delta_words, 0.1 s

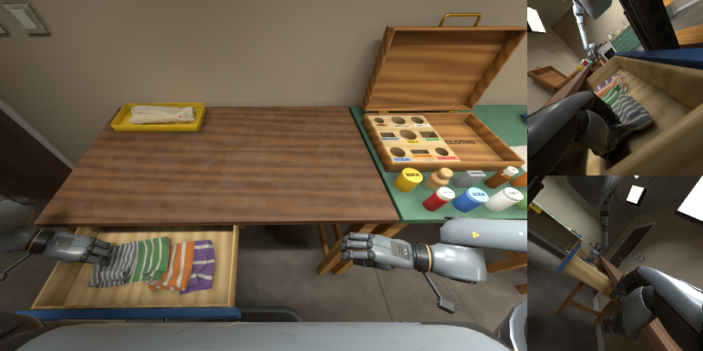R 238 566 160, -53 83 16, -80 -56 24, 34, tips 17 21 124, 26 72 124, 6 72 124, -15 72 121. L -502 652 176, 21 98 1, -98 21 0, 0, tips 18 -42 121, 25 -59 125, 6 -59 125, -13 -52 121. Base. Head 0 52. Camera 1411, 0 79 62, 100 0 0

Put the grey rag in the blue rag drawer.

R right 0 open 1t500499499i500500500r500500500 L left 5 up 1 tipleft 1 open 21t499516502i501490500m500490500r498483500 B500500500 E501500
